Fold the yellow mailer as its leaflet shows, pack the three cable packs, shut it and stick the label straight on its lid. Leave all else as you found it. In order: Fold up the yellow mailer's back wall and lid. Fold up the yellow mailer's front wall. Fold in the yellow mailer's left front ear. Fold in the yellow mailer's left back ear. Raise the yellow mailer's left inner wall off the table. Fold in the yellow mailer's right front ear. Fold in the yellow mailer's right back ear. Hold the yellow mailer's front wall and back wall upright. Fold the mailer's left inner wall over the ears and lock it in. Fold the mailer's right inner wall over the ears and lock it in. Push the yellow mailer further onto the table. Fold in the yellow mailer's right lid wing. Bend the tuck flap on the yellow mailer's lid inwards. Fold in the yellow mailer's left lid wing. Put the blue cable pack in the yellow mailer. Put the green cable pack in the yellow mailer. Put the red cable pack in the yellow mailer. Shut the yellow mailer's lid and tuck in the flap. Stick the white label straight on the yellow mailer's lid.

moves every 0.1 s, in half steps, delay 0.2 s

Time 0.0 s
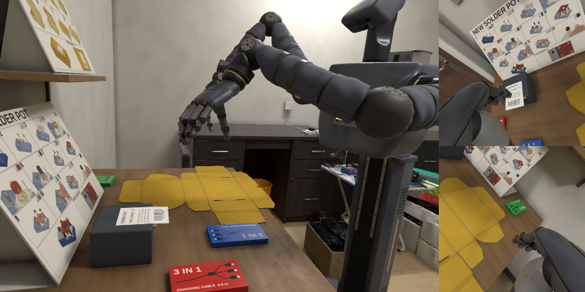C513 R484545523500600500414500449096t515488623i521606624m504606625r487607622l472604602e553439561 L496531414500600500586500551096t515512623i521394624m504394625r487393622l472396602e576509377

hold
R500494500 L500494500
R500480500e500482500 L500480500e500482500
R500464500e500464500 L502464500e500464500
R502454500e502456500 L502454500e500456500
R502452500e506456499 L502452500e498456500
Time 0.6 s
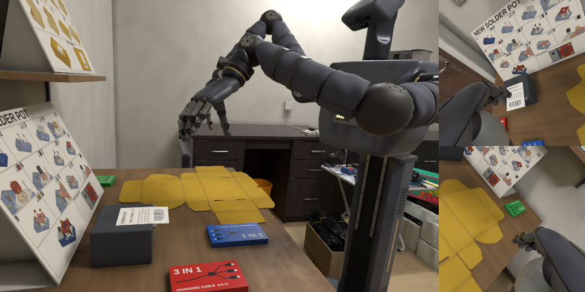C513 R484542523500600500414500449096t515488623i521606624m504606625r487607622l472604602e553437561 L496528414500600500586500551096t515512623i521394624m504394625r487393622l472396602e576507377

R500456500e504458499 L500456500e498458500
R500466500e496464501 L500466500e500464500
R500482500e490474502 L500480500e502474500
hold
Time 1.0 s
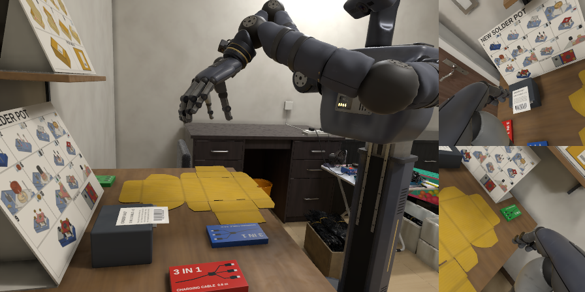C513 R484532523500600500414500449096t515488623i521606624m504606625r487607622l472604602e554428560 L496518414500600500586500551096t515512623i521394624m504394625r487393622l472396602e576498377

R500500500 L500502500
hold
hold
hold
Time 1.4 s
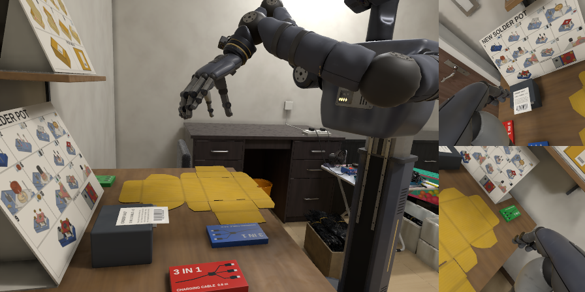C513 R484531523500600500414500449096t515488623i521606624m504606625r487607622l472604602e552424561 L496517414500600500586500551096t515512623i521394624m504394625r487393622l472396602e576494377

B500500504
B500500514
B500500528
R501500496 L501500496 B500500542
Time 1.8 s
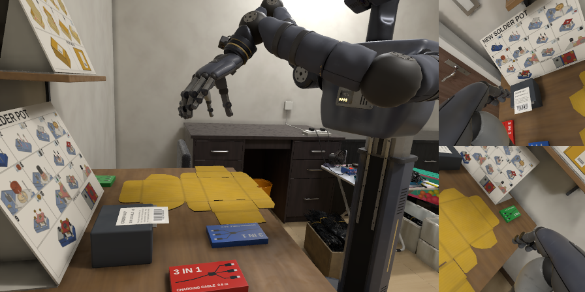C513 R484530522500600500414500449096t515488623i521606624m504606625r487607622l472604602e552424560 L496516414500600500586500551096t515512623i521394624m504394625r487393622l472396602e576494377

R501498494 L503500493 B500500553
B500500562
B500500568
B500500571
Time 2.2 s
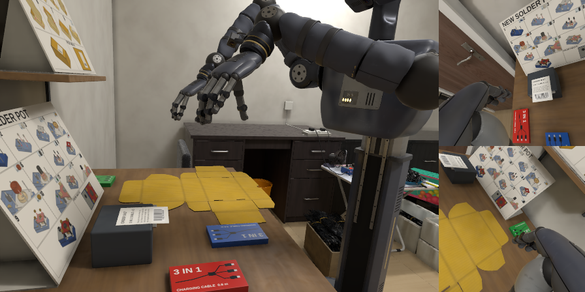C513 R480531505500600500421500439096t515488623i521606624m504606625r487607622l472604602e543424550 L505516398500600500579500561096t515512623i521394624m504394625r487393622l472396602e589494371

R501500498 L502498500 B500500572
B500500570
B500500566
R500498502 L500500500 B500500559
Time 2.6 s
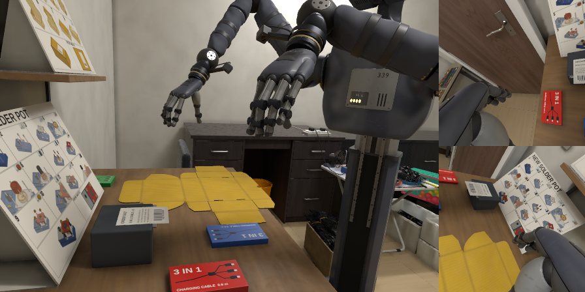C513 R479531467500600500438500422096t515488623i521606624m504606625r487607622l472604602e530424529 L529516370500600500562500579096t515512623i521394624m504394625r487393622l472396602e614494364

B500500549
B500500537
R499500502 B500500525
R499500504 L497500503 B500500512
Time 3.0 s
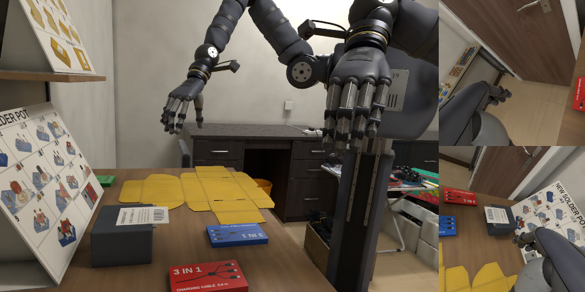C513 R483530441500600500452500412096t515488623i521606624m504606625r487607622l472604602e523424510 L549516354500600500548500588096t515512623i521394624m504394625r487393622l472396602e635495363

R499500504 L497500505 B493500502
B478500498
B464500499
R507494513 L507490513 B457500499
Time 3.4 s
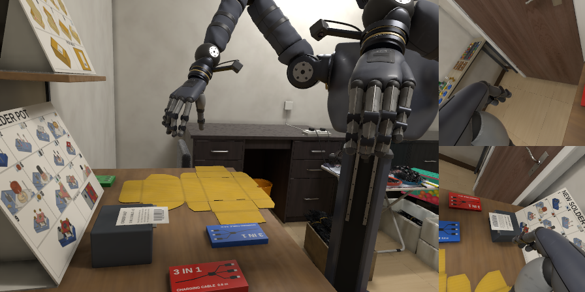C513 R485531438500600501455501411096t515488623i521606624m504606625r487607622l472604602e522424506 L553517353500600501545499589096t515512623i521394624m504394625r487393622l472396602e641495365

B459500499
B471500500
B488500500
B499500495
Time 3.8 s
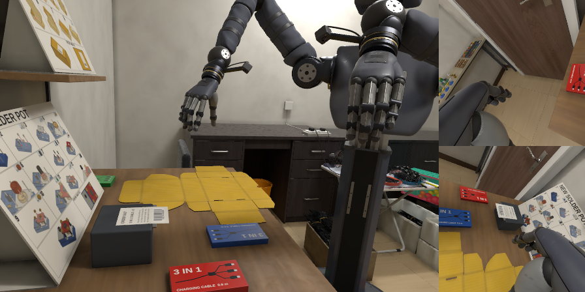C513 R494530456500600499455499411096t515488623i521606624m504606625r487607622l472604602e530424522 L562515371500600499545501589096t515512623i521394624m504394625r487393622l472396602e648494380

B501500486
B501500474
R503496512 L503492512 B500500464
B500500454
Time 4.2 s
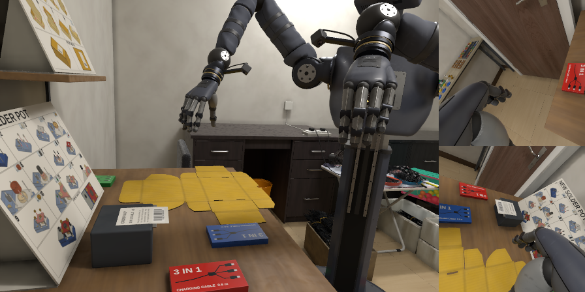C513 R492531459500600500453501412096t515488623i521606624m504606625r487607622l472604602e532424527 L558517372500600501547499588096t515512623i521394624m504394625r487393622l472396602e647495383

L496500501 B500500447
L495504497 B500500440
R500500500 B500500434
L501498504 B500500428
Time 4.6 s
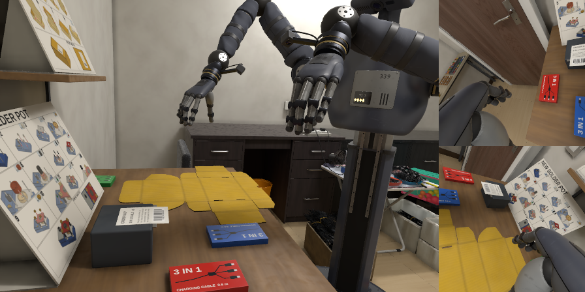C513 R489531483500600500440500420096t515488623i521606624m504606625r487607622l472604602e536424541 L541516387500600500560500580096t515512623i521394624m504394625r487393622l472396602e631494383

B500500425
B500500423
R500500500 B500500422
B501500418
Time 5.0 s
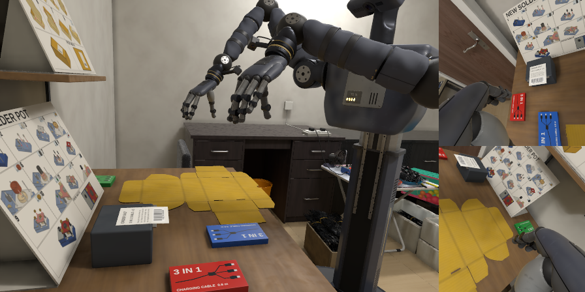C513 R488530513500600500426500433096t515488623i521606624m504606625r487607622l472604602e548424563 L521516409500600500574500567096t515512623i521394624m504394625r487393622l472396602e606494388

B501500421
B500500428
B499500433
B498500438
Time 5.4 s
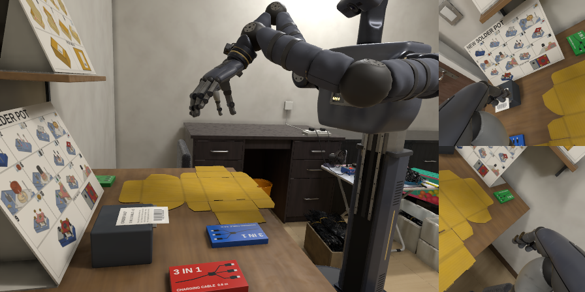C513 R496531551501600500411501455096t515488623i521606624m504606625r487607622l472604602e570423584 L499517441501600501589499545096t515512623i521394624m504394625r487393622l472396602e582495397

R471512500 B499500445
B501500455
L488510482 B501500465
L511494493 B500500474
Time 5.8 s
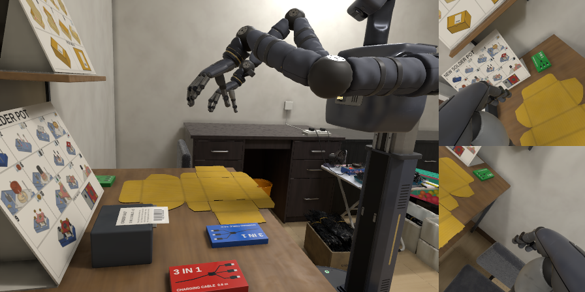C513 R510530577499600499404499471096t515488623i521606624m504606625r487607622l472604602e585424596 L496515470499600499596501529096t515512623i521394624m504394625r487393622l472396602e563494413

R513494503 B500500483
R502500501 L505496503
hold
hold
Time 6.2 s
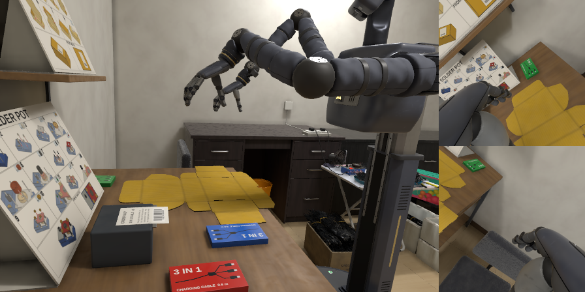C513 R516530587499600500402499479096t515488623i521606624m504606625r487607622l472604602e592424600 L493516481500600500598500521096t515512623i521394624m504394625r487393622l472396602e556494419

hold
hold
hold
hold
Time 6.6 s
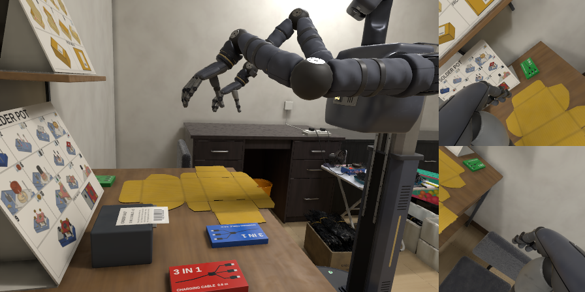C513 R515531586500600500402500479096t515488623i521606624m504606625r487607622l472604602e592424600 L491516479500600500598500521096t515512623i521394624m504394625r487393622l472396602e556494419

R498500499
hold
hold
hold
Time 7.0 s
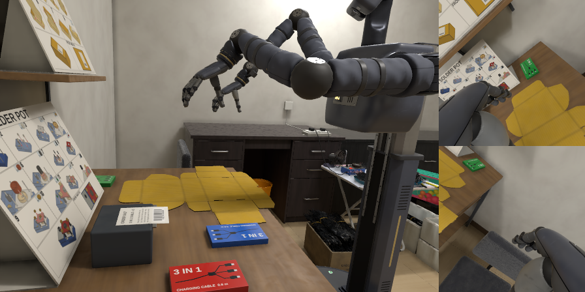C513 R515531586500600500402500479096t515488623i521606624m504606625r487607622l472604602e592424600 L491517480500600500598500521096t515512623i521394624m504394625r487393622l472396602e556494419

R500502500
R499506496499498502500
R500512490497496503500
R499518488497494505500
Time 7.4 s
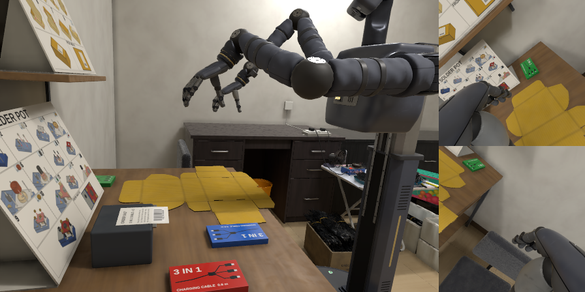C513 R515531586500600500402500479096t515488623i521606624m504606625r487607622l472604602e592424600 L492516480500600500598500521096t515512623i521394624m504394625r487393622l472396602e556494419

R500526484496492507500
R499532480494492508500
R500536475494490510500
R501538469494490512500e499558549
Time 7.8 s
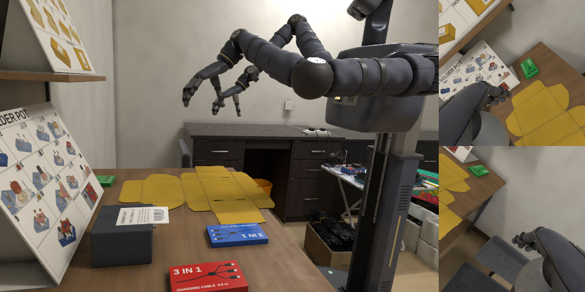C513 R515536583495600496404495474096t515488623i521606624m504606625r487607622l472604602e591429605 L492516480500600500598500521096t515512623i521394624m504394625r487393622l472396602e556494419

R500542465494490512500e500568553
R504546462494490512500e498576552
R507548457494490512500e497584550
R508548453496492511500e498594546
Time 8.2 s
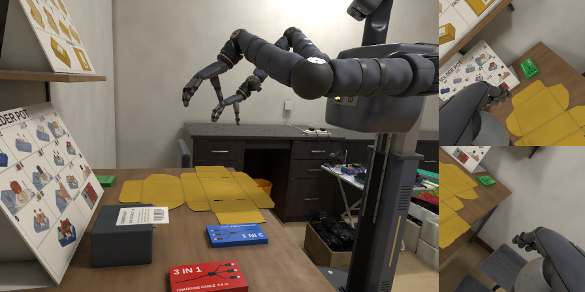C513 R515545575488599491407486467096t515488623i521606624m504606625r487607622l472604602e590441616 L492516480500600500598500521096t515512623i521394624m504394625r487393622l472396602e556495419

R511548448498492511500e499602539
R514548443498492509500e499610533
R517548441500492508500e500612527
R522546435501492506500e503614520
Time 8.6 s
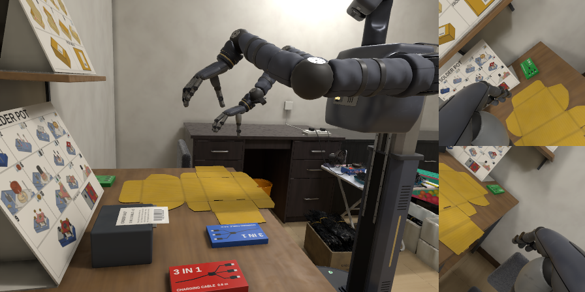C513 R516555564481597488410477462096t515488623i521606624m504606625r487607622l472604602e590462626 L492516480500600500598500521096t515512623i521394624m504394625r487393622l472396602e556495419

R525542433503490503500
R530536427504488501500
R534532426504486499500
R536528426504484499500
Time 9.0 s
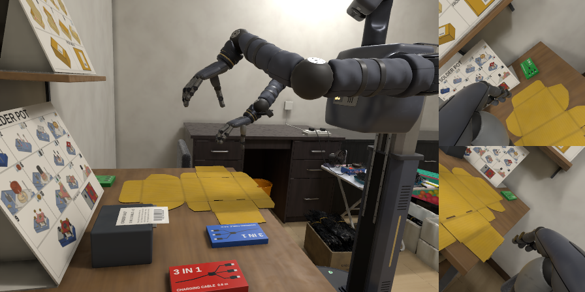C513 R521565550478597487414475456096t515488623i521606624m504606625r487607622l472604602e590487630 L492516480500600500598500521096t515512623i521394624m504394625r487393622l472396602e556495419

R538522425503482497500e504600474
R538514425501482498500e505594468
R539510429501480498500e506586466
R538506434501478498500e507582461
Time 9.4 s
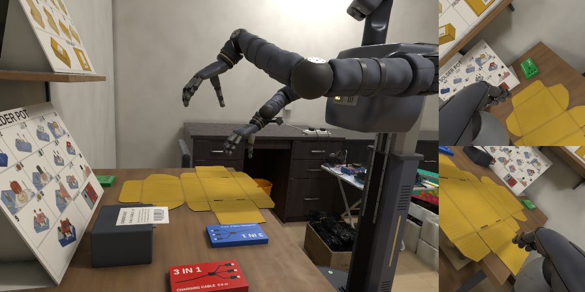C513 R530571533482597487420478445096t515488623i521606624m504606625r487607622l472604602e591512626 L492516480500600500598500521096t515512623i521394624m504394625r487393622l472396602e556494419

R537500438501480498500e507574461
R534496445502480500500e507562461
R530494450500482500500e506552464
R525492459500484500500e505542468
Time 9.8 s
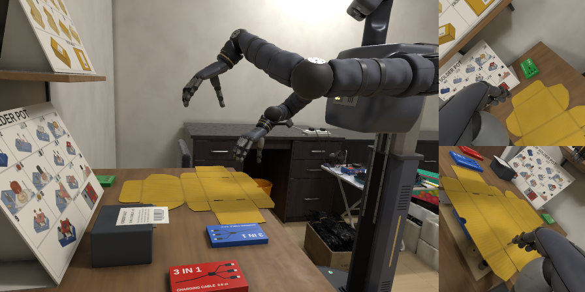C513 R538572519485598486429480433096t515488623i521606624m504606625r487607622l472604602e593531618 L492516480500600500598500521096t515512623i521394624m504394625r487393622l472396602e556495419

R521492466500486500500e504534474
R517494476498490500500e504524481
R510496483498494500500e503516487
R506498492500496500500e503508493
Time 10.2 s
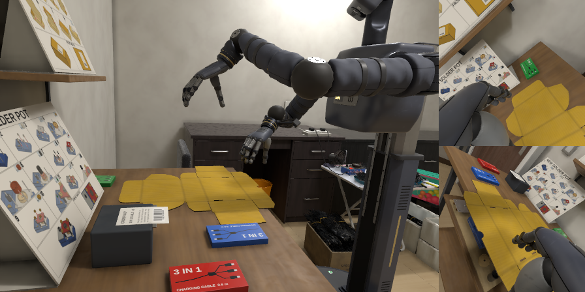C513 R543571511486598485437480425096t515488623i521606624m504606625r487607622l472604602e594541611 L492516480500600500598500521096t515512623i521394624m504394625r487393622l472396602e556494419

hold
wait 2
Rt502501501i500501499
Rt527518502i501506497m500506499r500502499
Rt554548492i503523488m500519496r499511496l498503498
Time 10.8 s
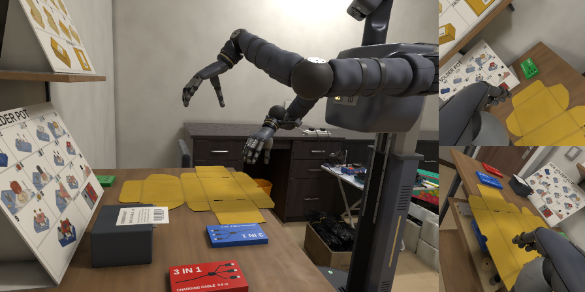C513 R545570509487598484440479423096t515488623i521606624m504606625r487607622l472604602e595543609 L492516480500600500598500521096t515512623i521394624m504394625r487393622l472396602e556494419

Rt557576473i504530481m500534487r497525488l495507495
Rt526589455i504527480m500534484r496529483l491514489
Rt490574457m501527482r497520487l490516485
Rr498510492l493512488
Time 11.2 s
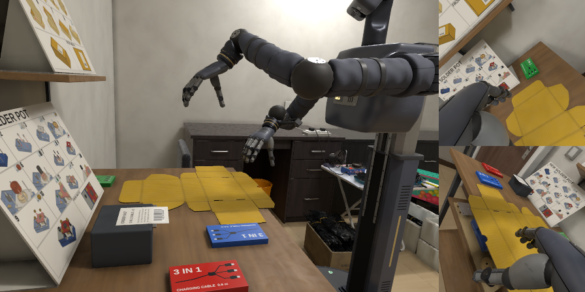C513 R545570509487598484439479423081t567529617i524626614m504626621r486618617l470606601e595543609 L492516480500600500598500521096t515512623i521394624m504394625r487393622l472396602e556494419

Rt487516489i501504495m500507493r499508491l497505494
Rt492505498i501503496l498503496
Rt495502501r499505495l499504495 Lt502499500i500499499
Rl499504495 Lt527482502i501494497m500494499r500498500
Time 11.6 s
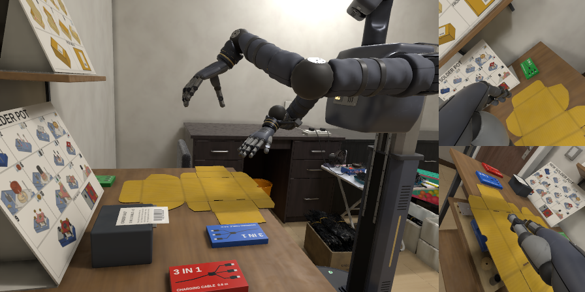C513 R545570509487598484439479423030t561601575i526640601m505652604r483639604l462619590e595543609 L492516480500600500598500521096t515512623i521394624m504394625r487393622l472396602e556494419

Rt498501500i500501499 Lt554452492i503477488m500480496r499489496l498497498
Lt557424473i504470481m500466487r497475488l495493495
Rt501500499 Lt526411455i504473480m500466484r496471483l491486489
Lt490427458m500477485l490484485
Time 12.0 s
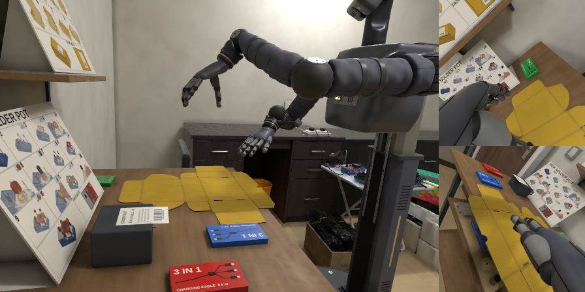C513 R545570509487598484439479423030t556604575i527643597m504654602r482645597l461620589e595543609 L492516480500600500598500521095t542496625i522387621m504386624r487390621l472395602e556494419

Rt500500499 Lt478457474m500489491r498489491l493488488
Rt499500500 Lt488484489i501496495m501493492r499494493l497495494
Lt493494497i501497496r499495494l498497496
R500502500 L507512494500504502500t495497499r499496495l499496495
